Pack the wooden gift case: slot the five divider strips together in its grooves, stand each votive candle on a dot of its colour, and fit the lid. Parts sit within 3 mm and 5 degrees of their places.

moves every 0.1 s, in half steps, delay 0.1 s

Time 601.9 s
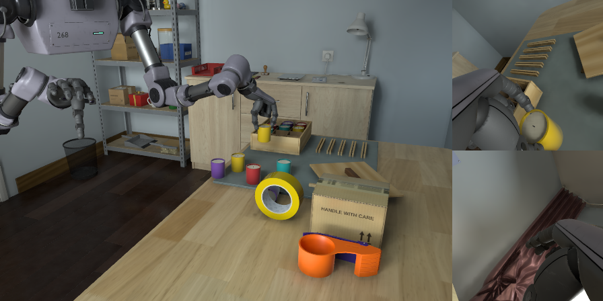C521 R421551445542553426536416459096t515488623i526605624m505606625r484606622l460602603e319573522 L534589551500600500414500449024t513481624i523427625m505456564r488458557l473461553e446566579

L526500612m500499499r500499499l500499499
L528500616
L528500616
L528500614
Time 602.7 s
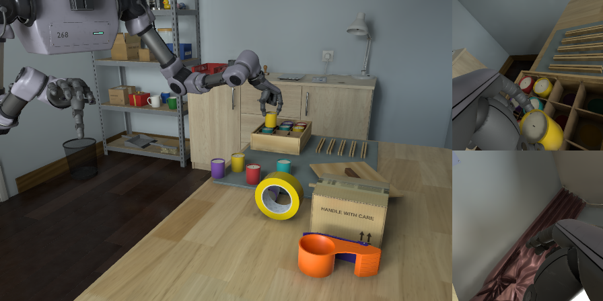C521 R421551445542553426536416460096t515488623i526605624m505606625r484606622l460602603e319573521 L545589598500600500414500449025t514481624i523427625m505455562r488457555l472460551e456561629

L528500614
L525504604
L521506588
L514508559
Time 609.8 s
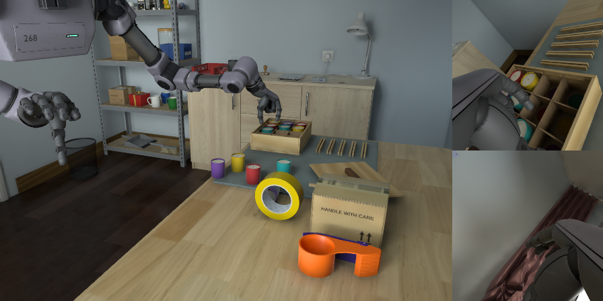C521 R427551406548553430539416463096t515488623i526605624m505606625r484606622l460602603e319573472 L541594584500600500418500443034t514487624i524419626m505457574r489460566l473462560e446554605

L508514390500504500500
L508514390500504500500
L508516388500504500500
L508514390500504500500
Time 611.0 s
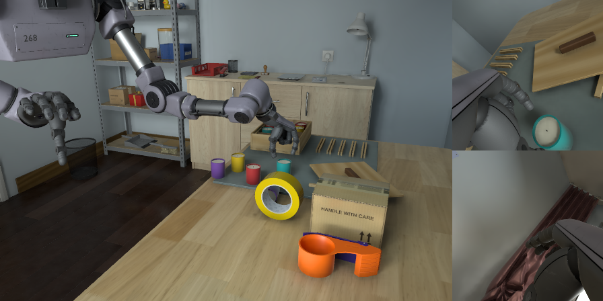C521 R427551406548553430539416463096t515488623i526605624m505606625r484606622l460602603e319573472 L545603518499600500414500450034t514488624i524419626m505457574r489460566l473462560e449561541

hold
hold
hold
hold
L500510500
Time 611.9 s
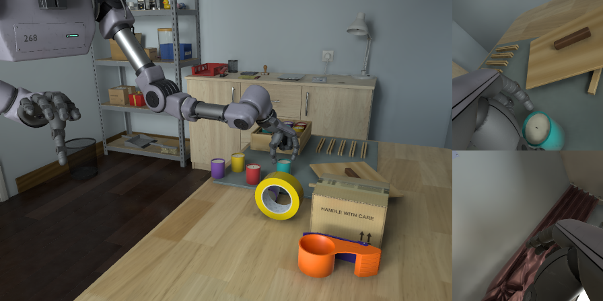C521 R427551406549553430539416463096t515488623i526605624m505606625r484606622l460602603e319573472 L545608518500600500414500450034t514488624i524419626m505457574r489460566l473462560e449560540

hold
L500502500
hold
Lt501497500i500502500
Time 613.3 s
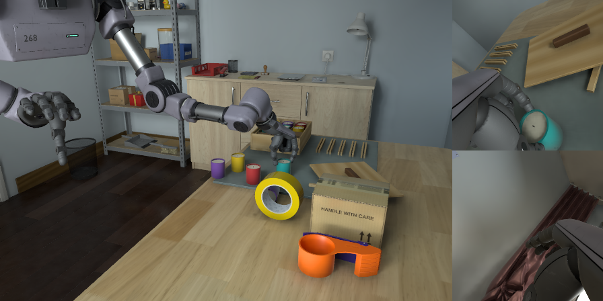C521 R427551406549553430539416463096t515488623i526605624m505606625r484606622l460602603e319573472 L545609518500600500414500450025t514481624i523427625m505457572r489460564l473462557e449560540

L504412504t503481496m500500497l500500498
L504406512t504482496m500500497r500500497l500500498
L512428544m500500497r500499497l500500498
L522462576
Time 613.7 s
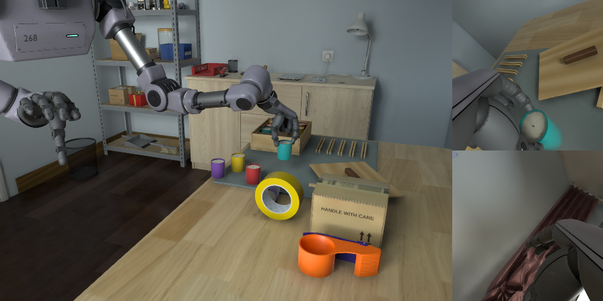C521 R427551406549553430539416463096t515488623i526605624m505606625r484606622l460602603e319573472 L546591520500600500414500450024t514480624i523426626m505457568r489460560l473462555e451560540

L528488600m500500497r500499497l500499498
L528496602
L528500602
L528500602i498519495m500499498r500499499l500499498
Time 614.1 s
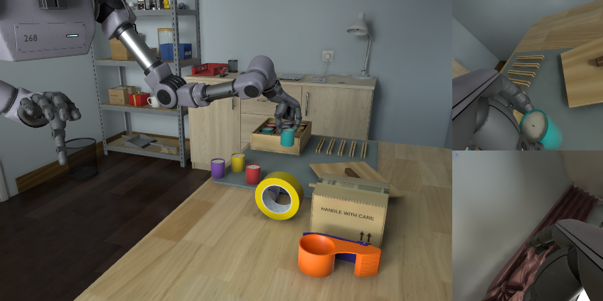C521 R427551406549553431539416463096t515488623i526605624m505606625r484606622l460602603e319573472 L551589539500600500414500450024t514480624i523426626m505457564r488458557l473461553e455560554

L530500604
L530500602
L530502604
L528502600
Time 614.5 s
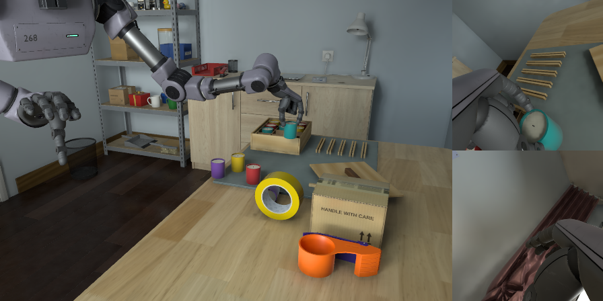C521 R427551406549553431539416463096t515488623i526605624m505606625r484606622l460602603e319573472 L557589558499600500414499450024t514480624i523426626m505456563r488458556l472460551e459557570

L524506588
L518510568
L510508538500500498500
hold
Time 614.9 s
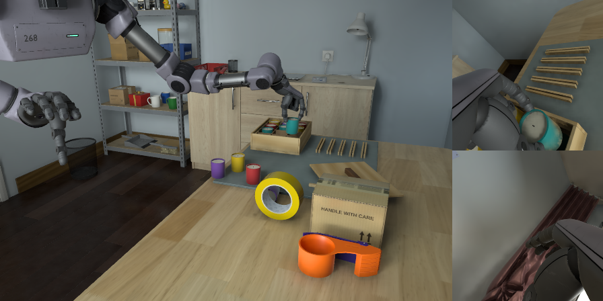C521 R427551406549553431539416463096t515488623i526605624m505606625r484606622l460602603e319573472 L562591577499600500414499450024t514480624i523426626m505456563r488458556l472460551e461553583

hold
hold
L500514500
L502530500498500500500
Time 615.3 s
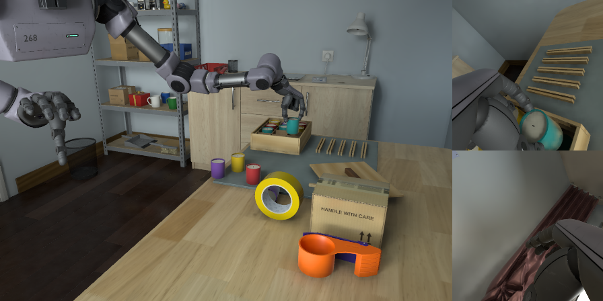C521 R427551406549553430539416463096t515488623i526605624m505606625r484606622l460602603e319573472 L562591577500600500414500450024t514480624i523426626m505456563r488458556l472460551e461553584

L500546500t504482496m500499500l500499500
L500552500498500500500
L500550500
L500544498
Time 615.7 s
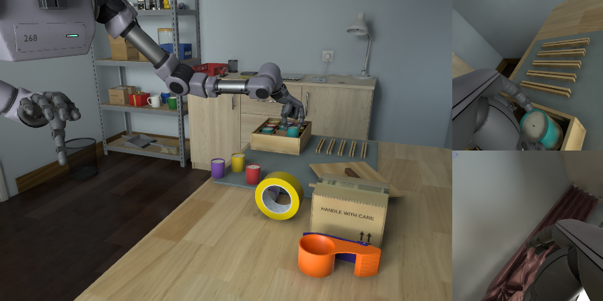C521 R427551406549553430539416463096t515488623i526605624m505606625r484606622l460602603e319573472 L562600577500600499414499450025t515481624i523426626m505455563r488458556l472460551e460554582

L500530500
L500520500
L500512500
L500508500
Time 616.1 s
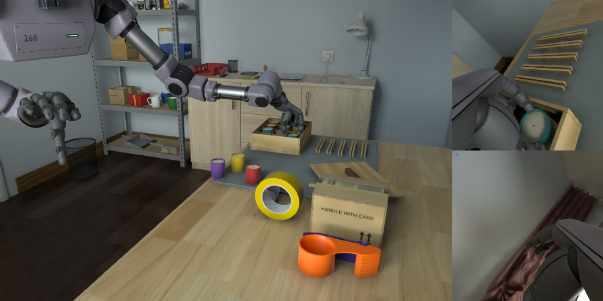C521 R427551406549553430539416463096t515488623i526605624m505606625r484606622l460602603e319573472 L562606577500600499414499450025t515481624i523426626m505455563r488458556l472460551e460555580

hold
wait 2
Lt502491498i499510498
Lt500501500i500501500
Li500499500
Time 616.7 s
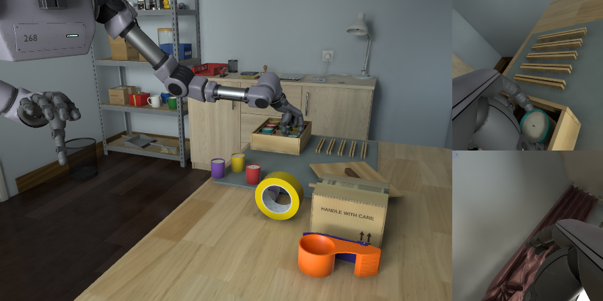C521 R427551406549553430539416463096t515488623i526605624m505606625r484606622l460602603e319573472 L562607577500600499414499450026t515481624i523426626m505455563r488458556l472460551e460555580

hold
Lt500501500i500499500
Li500499500
Lt500502500i500498500
hold
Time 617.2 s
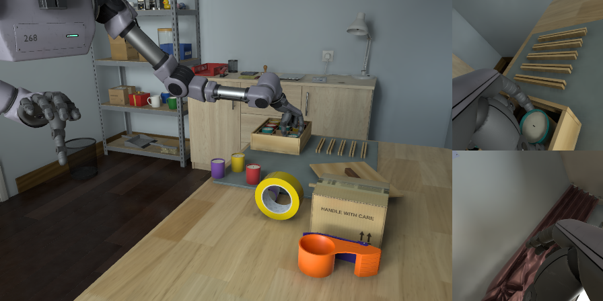C521 R427551406549553430539416463096t515488623i526605624m505606625r484606622l460602603e319573472 L562607577500600499414499450028t515483624i523425626m505455563r488458556l472460551e460555580

L502494498t500503500i500497500
L502482498
L494466494500502500500t501503500
L482454486500506500500t501500500i500500499m500501503r500501502l500501502
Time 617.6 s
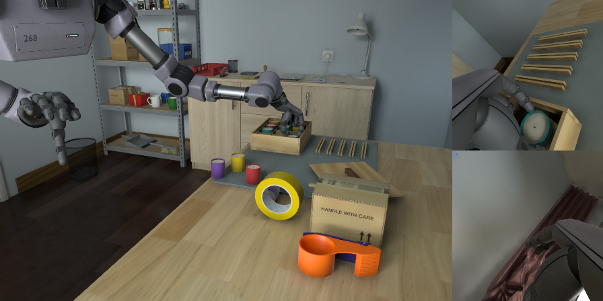C521 R427551406549553430539416463096t515488623i526605624m505606625r484606622l460602603e319573472 L562606577500600499414499450030t515484624i523423626m505455563r488458556l472460551e460555580

L460458468500514500500t500499500i500501500m500501506r500501505l500501504
L438480448500522502500r500503506l500501504
L420500434500526502500m500500506r500502506l500501505
L416506430500528502500m500500505r500501505l500501504
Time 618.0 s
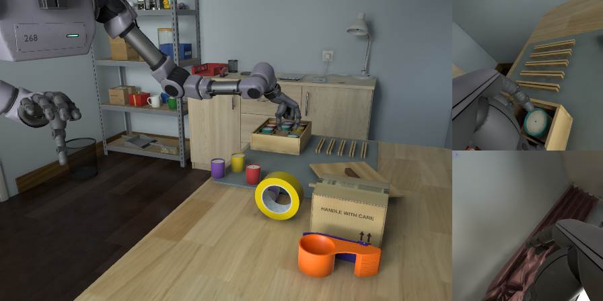C521 R428551406549553431539416463096t515488623i526605624m505606625r484606622l460602603e319573472 L555598571500600499409500458030t515485624i523423625m505456568r489459560l472461554e454558586

L416506430500530500500m500501505l500501504
L418506428500530500500l500501502
L416506428500530502500r500500501
L416506428500530502500
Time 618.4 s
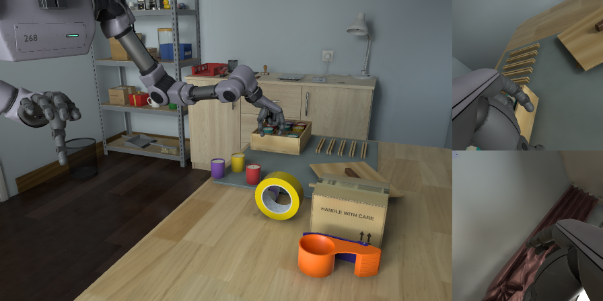C521 R427551406549553430539416463096t515488623i526605624m505606625r484606622l460602603e319573472 L538599557501600500403500477030t515484624i523423626m505457574r489460565l473462559e441565587

L416506428498530500500
L418506430498528500500
L416506430500528502500
L416506428500530502500
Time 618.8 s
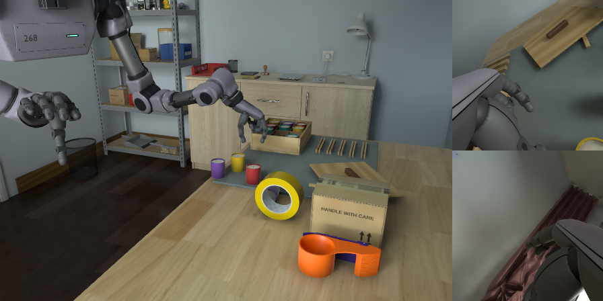C521 R427551406548553430539416463096t515488623i526605624m505606625r484606622l460602603e319573472 L521600543501600499400501497030t515484624i523423626m505457574r489460566l473462559e427572581

L418506428500530500500
L418506430500528500500
L424512436500524502500
L438520448500516502500
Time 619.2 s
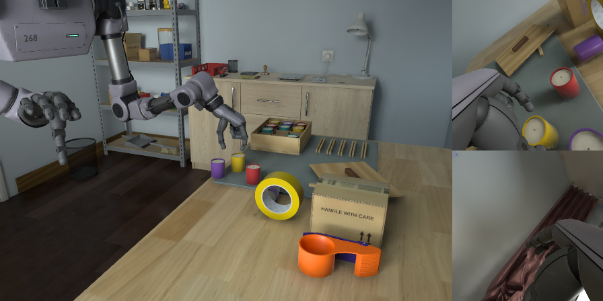C521 R427551406548553430539416463096t515488623i526605624m505606625r484606622l460602603e319573472 L504601528501600500402501518030t515484624i523423626m505457574r489460566l473462559e410576568

L460520466500510500500
L482510486
hold
hold
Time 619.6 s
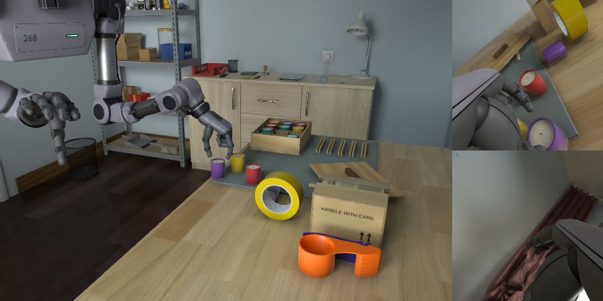C521 R427551406548553430539416463096t515488623i526605624m505606625r484606622l460602603e319573472 L494604520500600500403500526030t515484624i523423626m505457574r489460566l473462559e399576559

hold
L498510502t500504500i500496500
L496520504
L494528504
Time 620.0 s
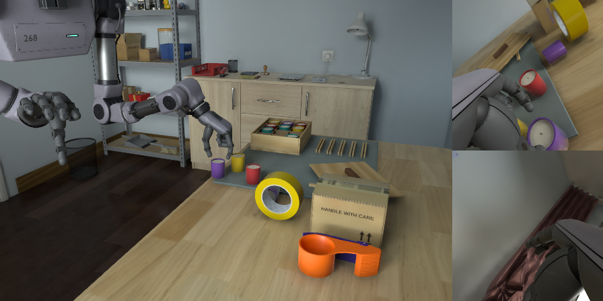C521 R427551406549553430539416463096t515488623i526605624m505606625r484606622l460602603e319573472 L494604521500600500403500526030t515485624i523422626m505457574r489460566l473462559e399576559

L496526502
L500514500
hold
hold
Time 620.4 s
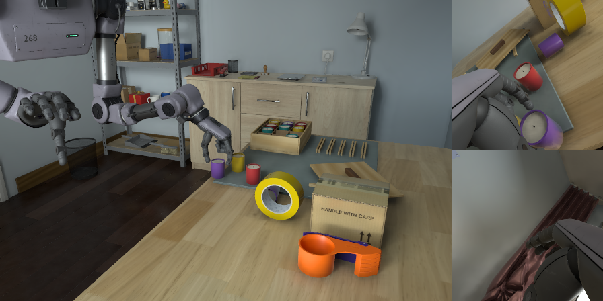C521 R427551406549553430539416463096t515488623i526605624m505606625r484606622l460602603e319573472 L494609521500600500403500526035t515488624i524419626m505457574r489460566l473462559e398576561

hold
Lt500497500i500502500
Lt500494500i499505500
Li499508500
L500502500t500496500i499505500
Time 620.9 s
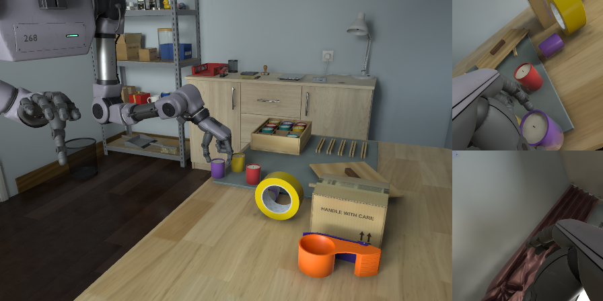C521 R427551406549553430539416463096t515488623i526605624m505606625r484606622l460602603e319573472 L494609521500600500403500526030t515484624i523422626m505457574r489460566l473462559e398576561

Lt500501500i499505500
Lt501497500i500504499
Lt501490499i499510498m500500498r500499498l500500498
Lt502481497i499516496m500500497r500500497
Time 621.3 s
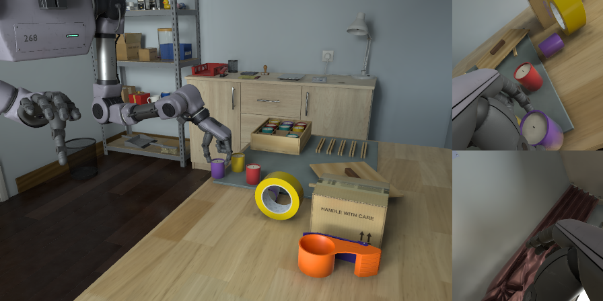C521 R427551406549553430539416463096t515488623i526605624m505606625r484606622l460602603e319573472 L494609521500600500403500526028t515484624i523426626m505457574r489460566l473462559e398576561

L500494500t502481496i499516496m500500497l500500497
L500466500t502480496i499518495m500500497r500500497
L502434500m500500497r500500497l500500498
L506408504500498500500i498519495m500500497l500500498
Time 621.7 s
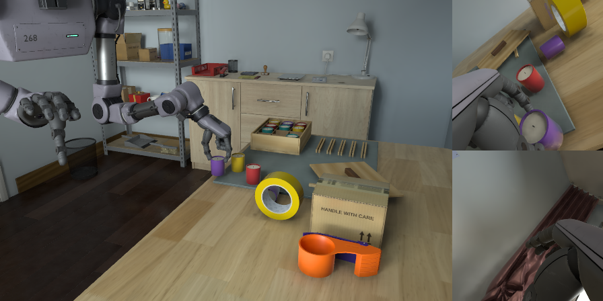C521 R427551406549553430539416463096t515488623i526605624m505606625r484606622l460602603e319573472 L494605521500600500403500526025t514481624i523427625m505457570r489460562l473462556e398576560

L516402512500494502500m500500497r500500497l500500498
L540428538500488502500
L566464562500480500500m500500497r500499497l500499498
L582490580500474500500
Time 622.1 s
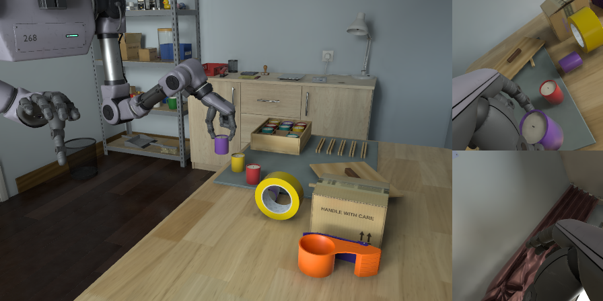C521 R427551405549553430539416463096t515488623i526605624m505606625r484606622l460602603e319573472 L499589526500600500402500520025t513482624i523427625m505457567r489460559l473462554e407576560

L582496578500474500500
L582500578500474500500t504481496m500499498r500499499l500499498
L582500578500474500500
L584500580500474498500
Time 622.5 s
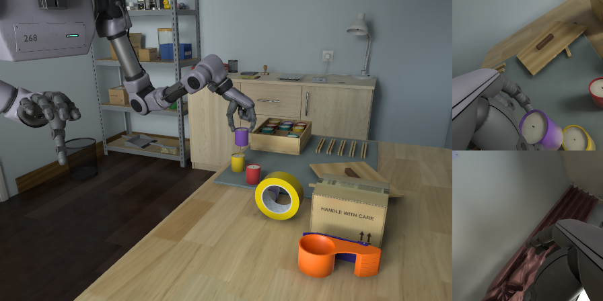C521 R427551406549553431539416463096t515488623i526605624m505606625r484606622l460602603e319573472 L514589540499600500400499504025t513482624i523427625m505456564r488459557l473461552e426572581

L584500578500474498500m500499499r500499499l500499500
L580500576502474500500
L580500576502474500500
L582500578500474498500
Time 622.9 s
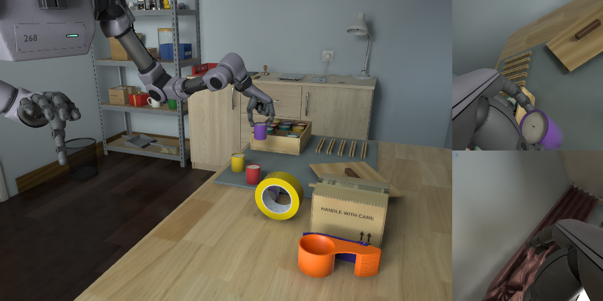C521 R427551406549553431539416463096t515488623i526605624m505606625r484606622l460602603e319573472 L531589556499600500401499485025t514482624i523427625m505455563r488458556l472460551e440563595

L582502576500474498500
L582502578502474498500
L582500576502474498500
L582500578500474498500
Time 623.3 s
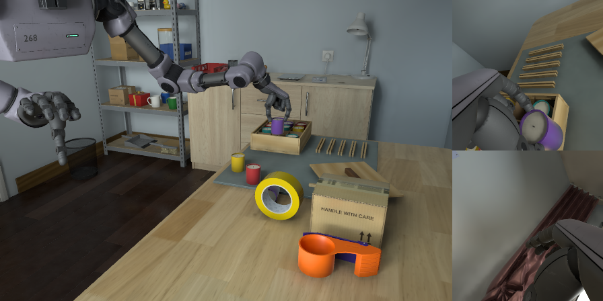C521 R427551406549553431539416463096t515488623i526605624m505606625r484606622l460602603e319573472 L548589572499600500406499467026t514482624i523427625m505455563r488457556l472460551e450556597

L578502574500476500500
L570508566502480500500
L556512550502488498500
L530510526502494498500
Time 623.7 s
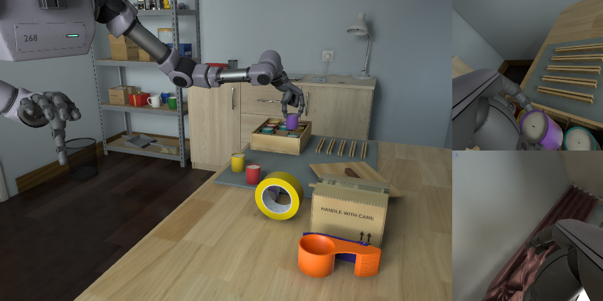C521 R427551406549553430539416463096t515488623i526605624m505606625r484606622l460602603e319573472 L565590589499600499413499450026t514482624i523427625m505455563r488457556l472460551e462549592

L508506508
hold
L500502496
hold
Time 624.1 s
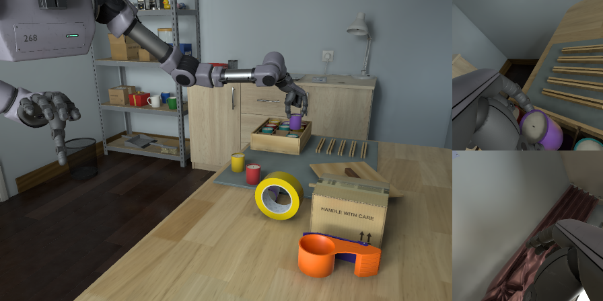C521 R427551406549553430539416463096t515488623i526605624m505606625r484606622l460602603e319573472 L568591591500600499414499449026t514482624i523427625m505455563r488457556l472460551e465547589

L502502498
L502514500
L502530500498500502500
L500544498
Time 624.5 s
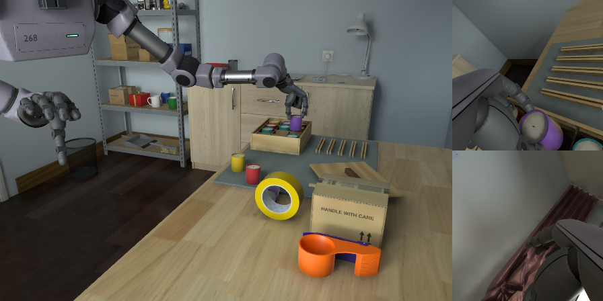C521 R427551406549553430539416463096t515488623i526605624m505606625r484606622l460602603e319573472 L568593591500600500414500449026t514482624i523427625m505455563r488457556l472460551e465548588

L500550498
L500550498
L500542500
L500532500
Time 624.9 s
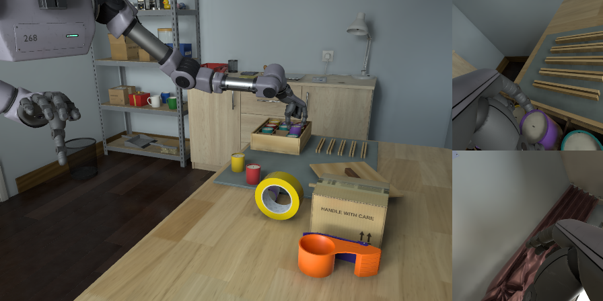C521 R427551406549553430539416463096t515488623i526605624m505606625r484606622l460602603e319573472 L568602590499600499414498449026t514482624i523427625m505455563r488457556l472460551e465549584

L500522500
L502512500
L502506500t504481496
hold
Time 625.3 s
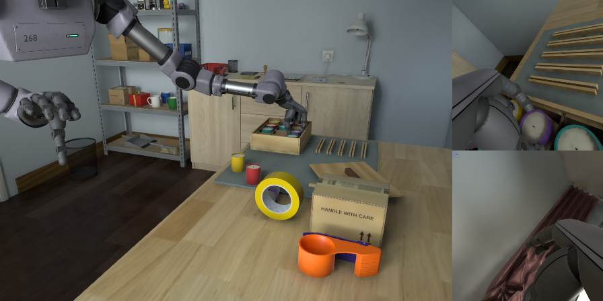C521 R427551406549553430539416463096t515488623i526605624m505606625r484606622l460602603e319573472 L568607590499600499414498449026t514482624i523427625m505455563r488457556l472460551e465549582

hold
hold
Lt502490499i499509499
Lt499500500i500501500
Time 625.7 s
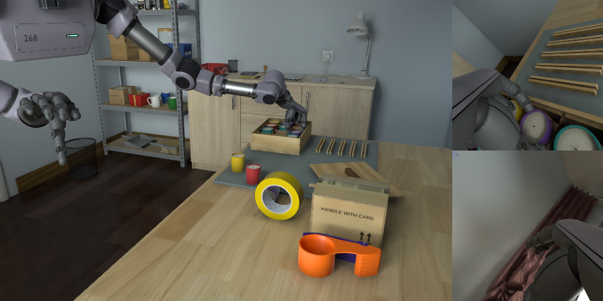C521 R427551406549553430539416463096t515488623i526605624m505606625r484606622l460602603e319573472 L568607590499600499414499449026t515482624i523427625m505455563r488457556l472460551e465549582

Lt500501500i500499500
hold
Lt500501500i500499500
Lt500501500i500498500
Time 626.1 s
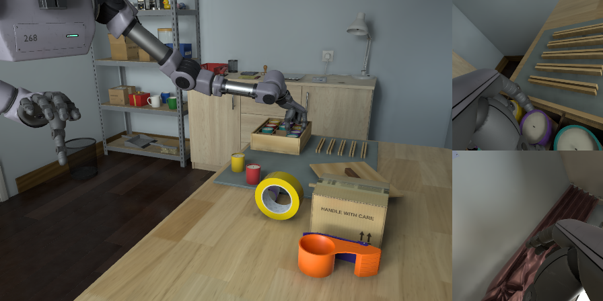C521 R427551406549553430539416463096t515488623i526605624m505606625r484606622l460602603e319573472 L568607590499600499414499449028t515484624i523426625m505455563r488457556l472460551e465550582

L500494500
L500482502t500501500
L494466494i500498500
L482452482m500501502r500501502l500501501
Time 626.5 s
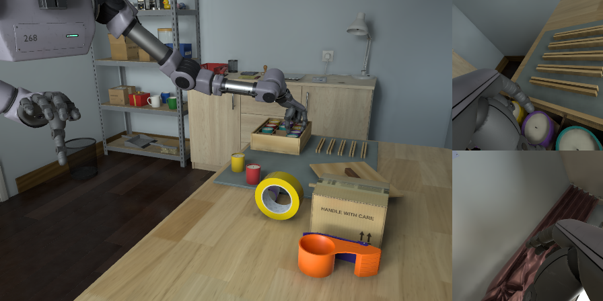C521 R427551406549553430539416463096t515488623i526605624m505606625r484606622l460602603e319573472 L568605590499600499414499449030t515484624i523424625m505455563r488457556l472460551e465549583

L460458460m500501505r500501505l500501504
L438480438m500500506r500501505l500501504
L422500422m500500506r500501505l500501505
L416508416m500500506r500501505l500501504
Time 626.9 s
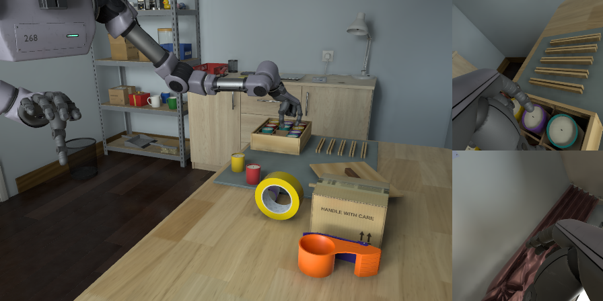C521 R428551406549553431539416463096t515488623i526605624m505606625r484606622l460602603e319573472 L559598581500600499414499449030t515485624i523423625m505456568r488459560l473461555e459553588

L418508418m500501505r500501505l500501504
L416506418
L416506418
L418508416500500500500m500500501
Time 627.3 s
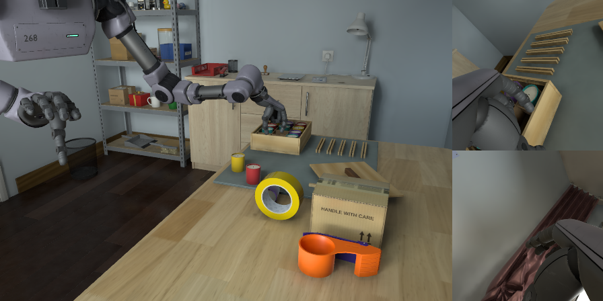C521 R427551406548553430539416463096t515488623i526605624m505606625r484606622l460602603e319573472 L542599565500600499414499449030t515485624i523423625m505457574r489460566l473462559e447563586

L418508414
L418508416
L418506420
L418506420502502502500
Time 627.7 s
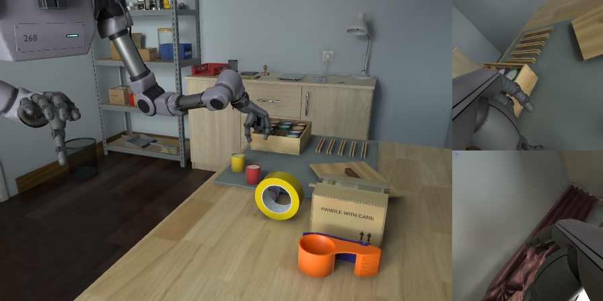C521 R427551406548553430539416463096t515488623i526605624m505606625r484606622l460602603e319573472 L527600550501600499414500449030t515485624i523423625m505457574r489460566l473462559e434571574

L426512424
L438520438
L460518460
L482510482
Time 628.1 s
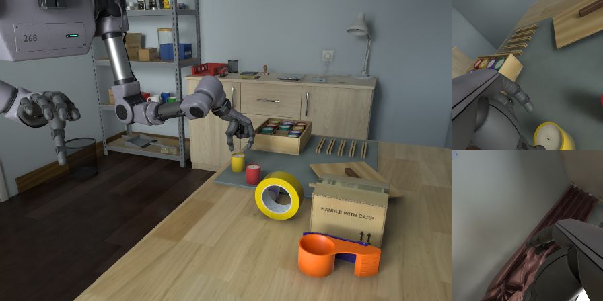C521 R427551406548553430539416463096t515488623i526605624m505606625r484606622l460602603e319573472 L511603534500600500414500450030t515485624i523423625m505457574r489460566l473462559e419575558

hold
hold
hold
L500510500t500503500i500496500
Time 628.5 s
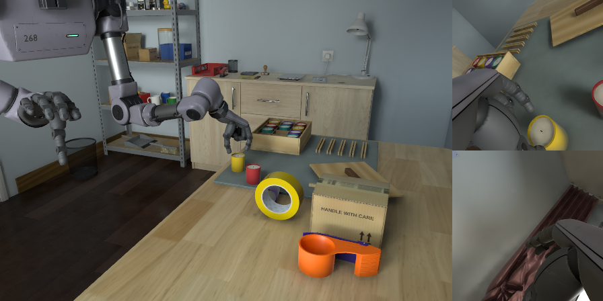C521 R427551406549553430539416463096t515488623i526605624m505606625r484606622l460602603e319573472 L509604533500600500414500450030t515485624i523423625m505457574r489460566l473462559e417575555

L500520500t500504500
L500528502
L500526500
L500516500
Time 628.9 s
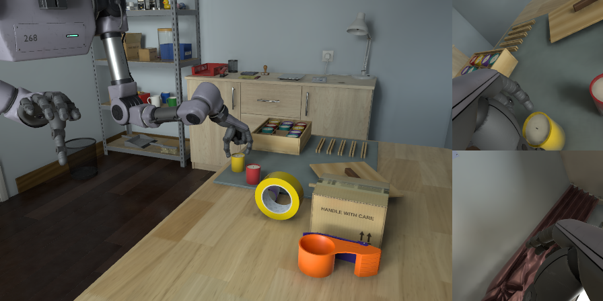C521 R427551406549553430539416463096t515488623i526605624m505606625r484606622l460602603e319573472 L509608533499600500413500450035t515488624i524420625m505457574r489460566l473462559e416575556

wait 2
Lt501497500i500502500
Lt500494500i499505500
hold
Lt500496500i500505500
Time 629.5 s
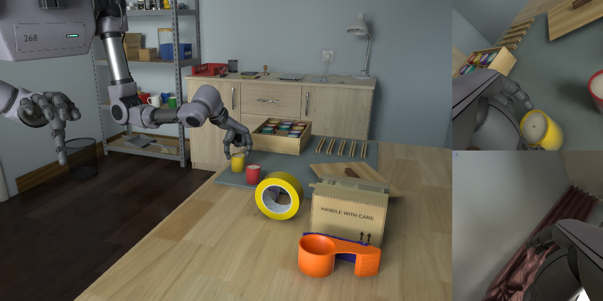C521 R427551406549553430539416463096t515488623i526605624m505606625r484606622l460602603e319573472 L509609533500600500414500450032t515486624i523421625m505457574r489460566l473462559e416575556

Lt500497500i499505500
Lt500501500
Lt501497500
Lt501489498i499510498m500500497r500500498l500500498
Lt502481497i499516496r500500497
Lt502481497i499517496m500500497l500500497
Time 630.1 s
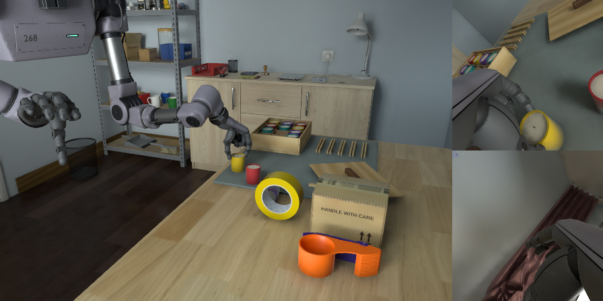C521 R427551406549553430539416463096t515488623i526605624m505606625r484606622l460602603e319573472 L509609533500600500414500450026t515483624i523427626m505456574r489460565l473462559e416575556

L500496500t502480496i499519495m500500497r500500497
L500470500m500500497r500500497l500500498
L502438500m500500497l500500498
L506408502m500500497r500500497l500500498
